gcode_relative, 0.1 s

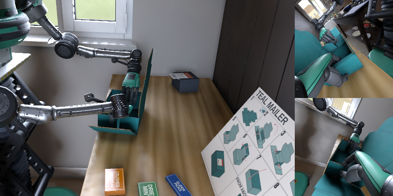R 414 -42 892, -22 32 -92, 19 94 28, 0, tips 16 39 124, 24 52 126, 6 54 126, -10 43 56, -22 42 51. L 451 174 867, -8 -12 -99, 13 98 -13, 16, tips 16 -36 122, 21 -67 124, 4 -66 125, -12 -71 122, -28 -69 109. Base. Camera 504 -940 1419, 4 90 -43, 100 -2 5

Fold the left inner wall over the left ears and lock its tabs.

T1 G91 G1 X0.0 Y0.0 Z0.0 A0.0 B0.0 C0.0 S0.6
T2 G91 G1 X-0.2 Y0.4 Z-0.2 A0.0 B0.3 C0.0 S0.0
T2 M100 (thumb) 0.0 -2.0 -0.6
T2 M100 (index) 0.0 1.2 -0.5
T2 M100 (middle) 0.0 2.0 -0.6
T2 M100 (little) -0.4 1.8 0.0
